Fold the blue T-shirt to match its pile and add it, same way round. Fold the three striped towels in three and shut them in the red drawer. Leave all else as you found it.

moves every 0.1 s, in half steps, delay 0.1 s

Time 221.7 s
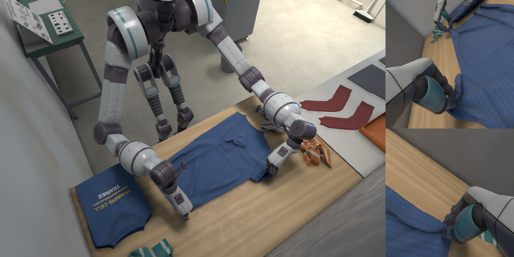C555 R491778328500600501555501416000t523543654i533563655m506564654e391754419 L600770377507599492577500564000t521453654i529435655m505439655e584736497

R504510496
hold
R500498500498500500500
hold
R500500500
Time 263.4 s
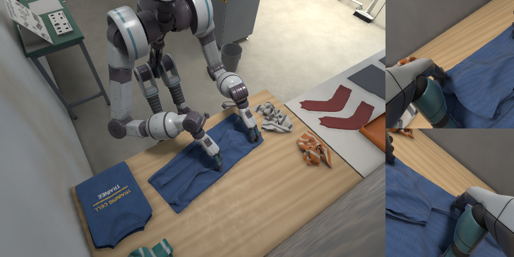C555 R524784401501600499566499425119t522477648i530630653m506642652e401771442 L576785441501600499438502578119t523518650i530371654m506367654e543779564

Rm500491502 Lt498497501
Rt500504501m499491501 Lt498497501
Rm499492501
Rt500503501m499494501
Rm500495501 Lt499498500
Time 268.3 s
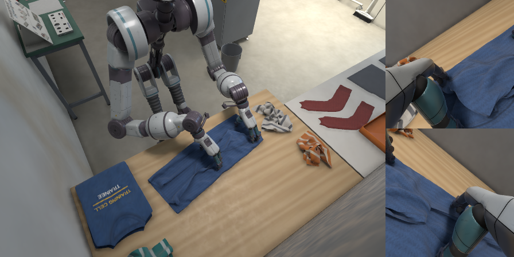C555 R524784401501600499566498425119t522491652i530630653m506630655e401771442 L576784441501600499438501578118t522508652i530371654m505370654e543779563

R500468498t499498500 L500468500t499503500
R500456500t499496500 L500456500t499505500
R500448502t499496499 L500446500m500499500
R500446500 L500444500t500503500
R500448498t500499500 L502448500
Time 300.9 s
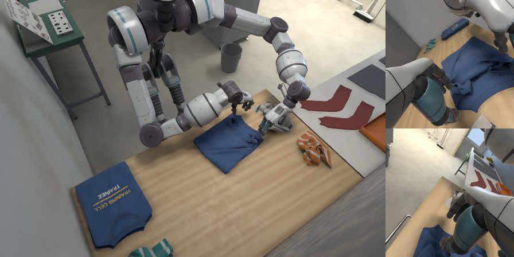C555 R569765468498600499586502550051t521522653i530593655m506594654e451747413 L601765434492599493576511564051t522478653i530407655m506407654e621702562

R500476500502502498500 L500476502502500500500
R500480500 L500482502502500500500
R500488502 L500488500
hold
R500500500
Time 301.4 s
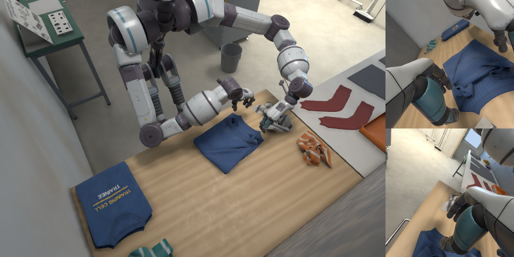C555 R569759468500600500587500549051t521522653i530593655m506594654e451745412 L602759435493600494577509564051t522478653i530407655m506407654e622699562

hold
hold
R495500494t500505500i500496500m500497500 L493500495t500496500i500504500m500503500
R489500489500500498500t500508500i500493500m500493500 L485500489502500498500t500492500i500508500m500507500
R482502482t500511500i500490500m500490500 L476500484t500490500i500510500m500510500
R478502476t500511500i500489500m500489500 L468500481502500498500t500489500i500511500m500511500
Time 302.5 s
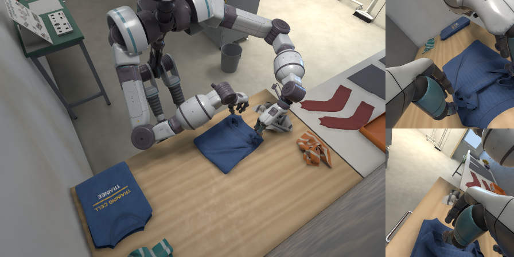C555 R561759460501600500587500549020t522537653i530576655m506578654e441745408 L591759427496600497577505564020t522463653i530422655m506423655e621701554

R467508469t500502500i500500499m500499500 L461508471502500496500t500498500i500501500m500501500
R467510469t500503499i500499499 L459510474502502496500t500497499i500502499m500501499
R467512471t501507498i500497499m500497499 L461510473502500496500t500503501i500498501m500499500
R465514473t500499500i500502501m499500500 L461512473502500498500
R465516473t500503500i500499500m500499500 L462516475
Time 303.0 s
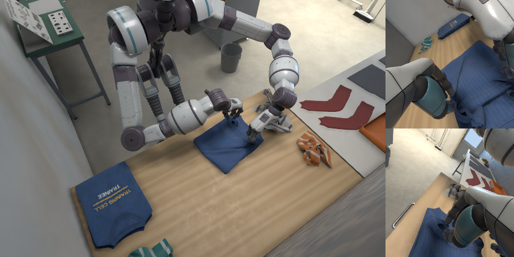C555 R553762452501600500587500549011t522543652i530573653m506575654e430744406 L581762420500600499577501564012t522458652i530426654m506425654e620703545

R465518473t499495502i500504501m500501501 L464518475
R466522475 L466522477
R468526477m500501500 L468526477e493512472
R472530478 L470530479
R476538482 L476536484
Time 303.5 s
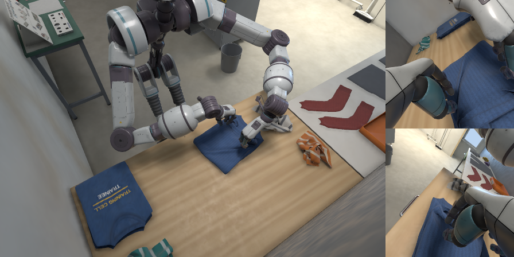C555 R544767445501600500587500549014t521541653i530575654m506575655e417744405 L571767414500600500577500564015t522460653i530424655m506425654e618706537

R485540487 L485540489
R496540496 L496540498
R507536505 L505536506
R511528509 L511528509
R511520505 L509520507
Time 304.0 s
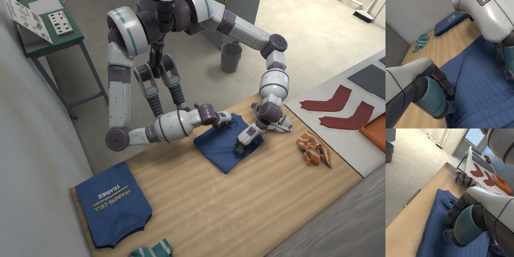C555 R541777443500600500587500549015t521540653i530575654m506576654e412747407 L568777412500600500577500564015t522460653i530424655m506425654e616711535

R504510502 L504510504
hold
hold
hold
hold
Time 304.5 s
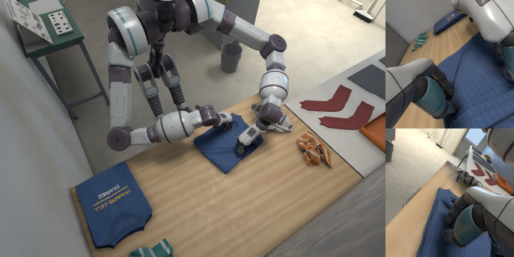C555 R542780444500600500587500549015t521540653i530575654m506576654e412748408 L569780413500600500577500564015t522460653i530424655m506425654e615712536

R507500505 L506500503
R513500509 L513500509
R519500514 L519500514
R524500518 L524500520
R528502522 L528502524e508488523
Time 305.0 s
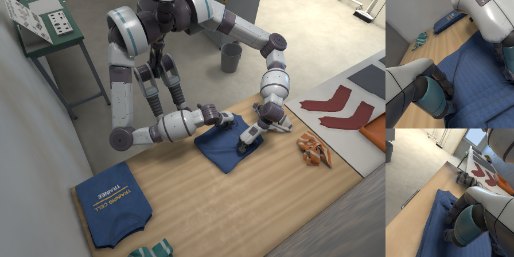C555 R545780446500600500587500549015t521540653i530575654m506576654e415749409 L572780415500600500577500564015t522460653i530424655m506424654e616712538

R530502523 L530502525
R532500525 L532502525
R532500525 L532502525
R532500525 L532502525
R530502525 L530502525
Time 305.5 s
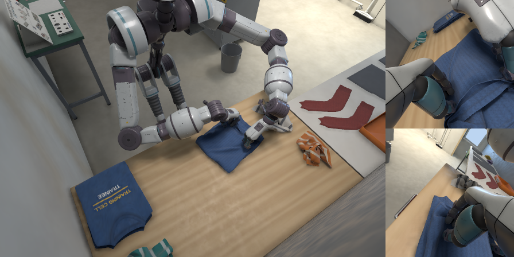C555 R553780452500600500587500549015t521540653i530575654m506576654e424751411 L580780421500600499577501564015t522460653i530424655m506424654e618710545

R530502525 L530502525
R532502525 L530500525
R532500525500500500500 L534500525
R533502527 L532502525e506486522
R532502525m500501501 L530502525
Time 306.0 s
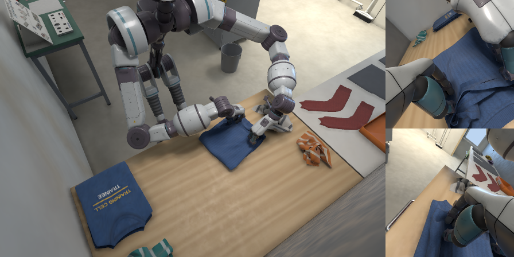C555 R561780459500600500587500549015t521540653i530575654m506575654e434753414 L588780428500600500577500564015t522460653i530424655m506424654e619708552

R532502525 L532502525
R530500525 L532502523
R530498525 L530500523
R524486518 L526486518
R517472512 L517472512
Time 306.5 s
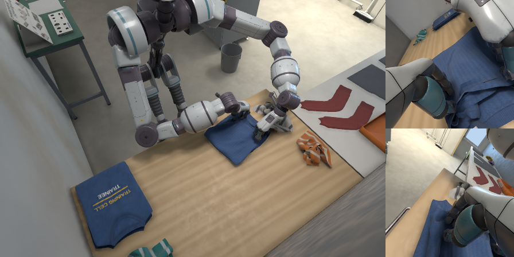C555 R569780465500600500587500549015t521540653i530575654m506575655e443754417 L597780435500600500577500564015t522460653i530424655m506424654e620706558

R511462505 L511462505
R506462503 L506460501
R502462502500508500500 L504460500
R498462500500516500500 L502462498
R491464495500522500500 L499464492
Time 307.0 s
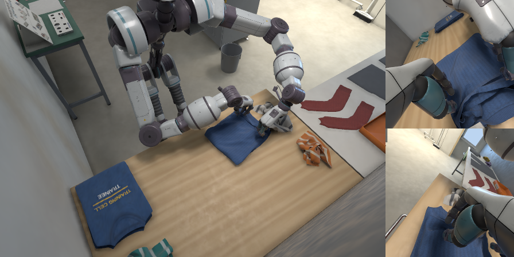C555 R571770467500600500589500546015t521540653i530575654m506576655e449752417 L599770436500600500577500564015t522460653i530424655m506424654e621702560

R485466491500526500500 L495466488e505484489
R479468486500526500500 L491468487
R474472484500524500500 L489472485
R472478484500522500500 L487478485
R470480483500522500500 L487480485
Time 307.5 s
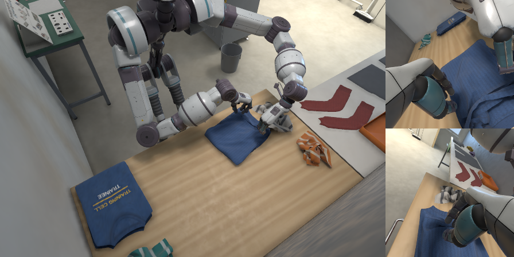C555 R567762464500600500597500525015t521540653i530575654m506576655e445752417 L597762432500600500577500564015t522460653i530424655m506424654e622699558

R470482481500520500500 L486482483
R468486481498518502500 L486486483
R468488481498516502500e475496488 L484488483
R468490479500514500500 L484490481
R466490479500514500500 L484492481
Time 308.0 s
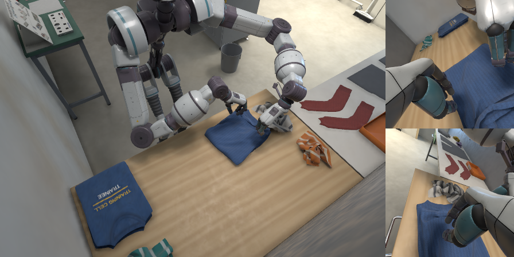C555 R558758458500600500600500508015t521540653i530575654m506576655e439753416 L593758428500600500577500564015t522460653i530424655m506424654e622699554

R466494479500514502500 L482494482
R466494479500514502500 L482494482
R468496479500512500500 L482494482
R470498481498512500500 L484496483
R472498482498510500500 L485498485
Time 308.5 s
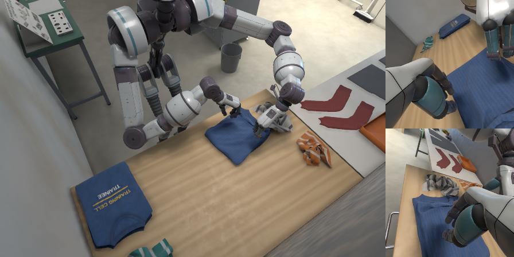C555 R549756453501600500600499496015t521540653i530575654m506576655e430754414 L589756423500600500577500564015t522460653i530424655m506424654e621700549

R477500486500508502500 L489500489
R485500491 L491500491
R494500497500502500500 Le501494494
hold
hold
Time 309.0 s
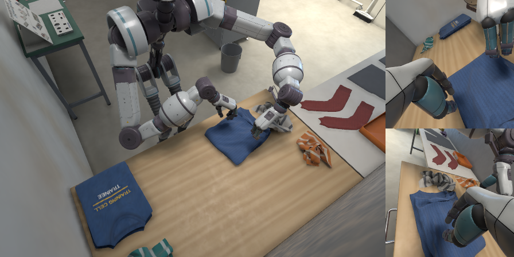C555 R545756450500600500600500491015t521540653i530575654m506576655e425754414 L586756421500600500577500564015t522460653i530424655m506424654e621700546

hold
R499500494500504500500t500498500i500502501m500501500 L501500508500498500500t500502500i500499500m500498500
R501500484500508500500t500495500i500505501m500505500 L501500516500494500500t500505500i500495500m500495500
R502500476500512500500t500492500i500508500m500508500 L500500526500490500500t500509500i500492500m500492500
R503500470500518500500t500490500i500510500m500510500 L501502532500488500500t500511500i500489500m500490500
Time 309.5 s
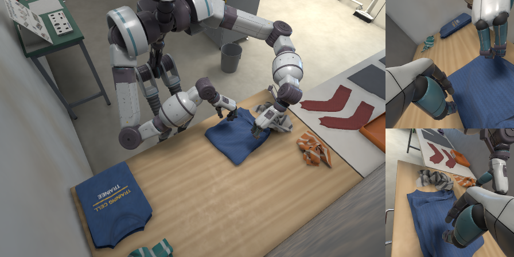C555 R545756448500600500599500487022t521537653i530579655m506579655e424754414 L587756423500600500575500566021t522463653i530421655m506421654e622699548

R503502466500522500500t500489500i500511500m500511500 L502504540500484500500t500511500i500489500m500489500
R503502464498524500500t500489500i500511500m500511500 L502506542500482500500t500511500i500489500m500489500
R504502459498526500500t500488500i500511500m500511500 L502506544500482500500t500511500i500489500m500489500
R504504459500528500500t500488500i500511500m500511500 L500508544500482500500t500512500i500489500m500489500
R504506461500528500500t500490500i500509500m500509500 L500510542500480500500t500509500i500491500m500491500
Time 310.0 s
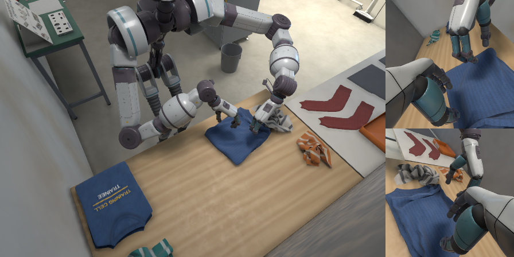C555 R546756438500600501594500466055t521520653i530596655m506596655e424755415 L587757434500600500564500577056t521480653i530404655m506404654e622697561

R507506465498528500500 L498512540500480502500t500506500
R507506467498528500500 L498512538498480502500
R507508469498528500500 L497514536500480500500
R509512471498526502500 L497516534500482500500
R510516473498522500500e513502505 L495522533500486500500
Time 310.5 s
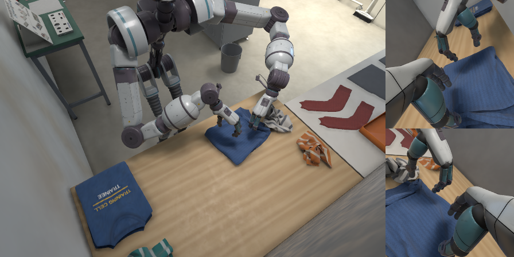C555 R548758429500600501582500443070t521513653i530603655m506603655e426757418 L587760444500600500549500587070t521487653i530397655m506397654e621694575

R510526475498516500500 L495528529500488500500
R508534479498512500500 L496530524500492500500
R506538483500508500500 L496532520500494500500
R505534487500508500500 L495528514500496500500e499494512
R503526492 L497524510500496500500e499496506
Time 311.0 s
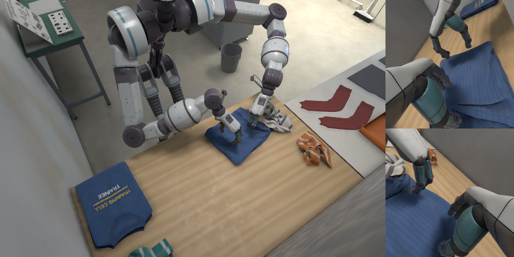C555 R550765424500600500575500434070t521513653i530603655m506603655e427759420 L586767450500600500542500591070t521487653i530397655m506397654e620694582

R504520496500504500500 L499516506
hold
hold
R500500498
hold
hold
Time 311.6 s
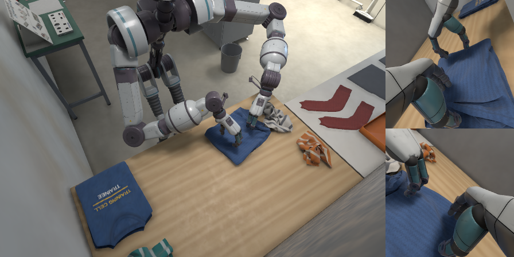C555 R551770422500600501573501431070t521513653i530603655m506603655e427760422 L585771452500600500540500592070t521487653i530397655m506397654e620693583

hold
R500506502 L500506500
R500512500 L500512500
R500520500 L500518500
R500524500 L500522500
R500532500 L500528500
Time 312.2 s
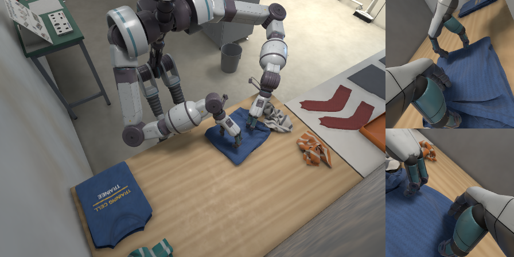C555 R551773422500600501573501431070t521513653i530603655m506603655e426760422 L585774452500600500540500592070t521487653i530397655m506397654e620694583

R500534500 L500530500
R500530500 L500528500
R500526500e488504501 L500524500
R500522500 L500520500
R500516500 L500516500
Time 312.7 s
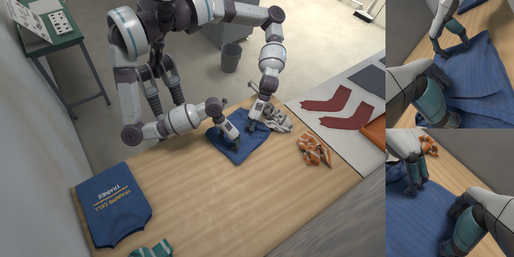C555 R550781422499600500573501431070t521513653i530603655m506603655e423762424 L585781452500600500540500592070t521487653i530397655m506397654e619697582

R500508500
hold
Lm500500501
Rt501500500 L500502500
Rm500500499
Ri500501499
R498502498500498500500 L496502498500498500500m500499500
R495502490500496500500 L489502495500496500500
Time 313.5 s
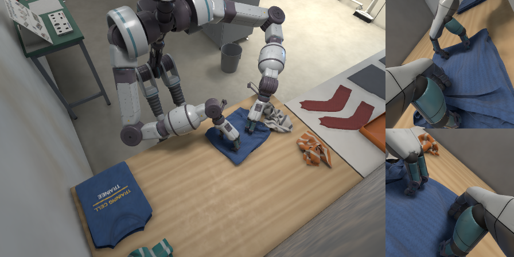C555 R550782422500600500573501431070t522512653i530603655m506603654e422762425 L585782452500600500540500592070t521488653i530397655m506397655e619698582

R490500481500494500500 L481500490500494500500
R483500473500490500500 L473500486502490500500
R479500468500488498500 L466500483502486500500
R478500462500486498500i500500501 L462500479500486500500
R478500460500484500500t499501500m500500501 L460500478498486500500
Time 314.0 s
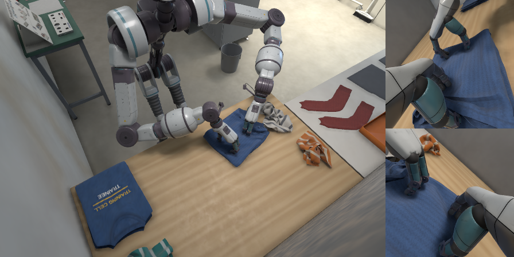C555 R547782418500600500577500437071t522512653i530604654m506603654e417760421 L580782449500600500533500595071t521488653i530397655m506397655e619701580

R478500462500484500500 L460502478500484500500e498522474
R478500462500484500500i500499500 L458502478500484500500
R476500462502486500500t499501499 L460500478500486498500
R476500462502486500500e464470475 L458500478500486500500
R479502464500484500500t499500500m500501500e466470475 L458502478500486500500
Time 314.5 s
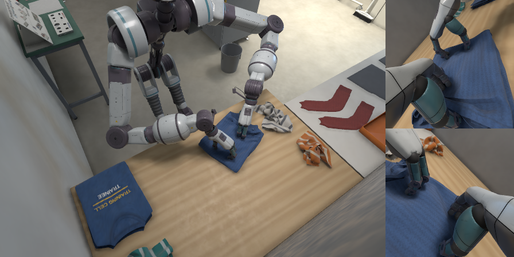C555 R542782408500600500586500448070t521513653i530603655m506603655e407754415 L569782443500600500519500598071t521488653i530397655m506397655e618708574

R481500464500484500500t500499501 L458502478500486500500
R481502466502486500500 L458502480500486500500
R481498464500486498500 L460500478500486498500m500499500
R479502464500486500500 L458502478500486498500
R479500466500486500500 L458500478500486500500
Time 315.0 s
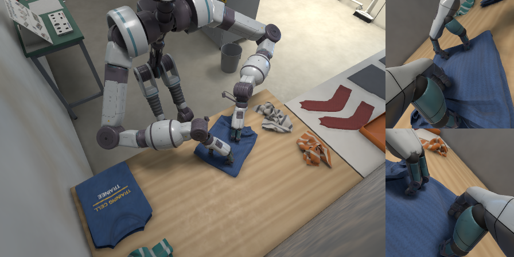C555 R536782399500600500592500461070t521513654i530603655m506603655e399747410 L558782438500600500505500600071t521488653i530397655m506397655e614717565

R481500466502486500500 L460500478500486500500
R481500468502486500500t500500499 L460502478500486500500
R481500468500486500500 L460502478500486500500e482534455
R481500470500486500500 L460500476500486498500e481532451
R481502468500486500500 L460500476500486498500e477532452
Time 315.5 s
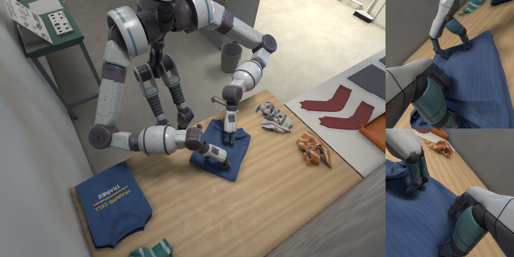C555 R531782390500600500596500474070t521513653i530603655m506604655e393741406 L548782432499600500492500600071t521488653i530397655m506396655e610727555

R483500467500486500500m499500499 L460502476502486500500
R483500469502486500500 L460502478502486500500
R481502470502486500500 L460502476500486500500
R481500472500486498500 L460500476500488498500
R481500472500486500500 L460500476500488498500
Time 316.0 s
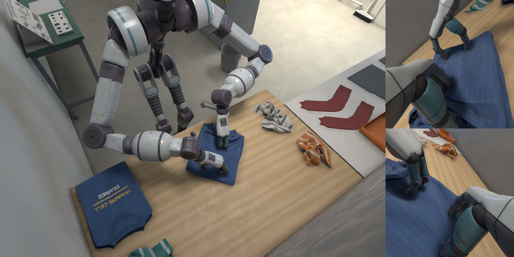C555 R526782382500600500599500487070t521513653i530603655m505603654e389736403 L537782426499600500478500598071t521488653i530397655m506396655e603736543

R483500471500486500500m501500501 L460502476500486500500i501500500m500500499
R483502471500488500500 L462502477500486500500e470526455
R486500475500488500500 L466502479500488498500m500501500
R488500479500490500500 L472500480500492498500
R491500485500492500500t500500501 L479502486500494500500
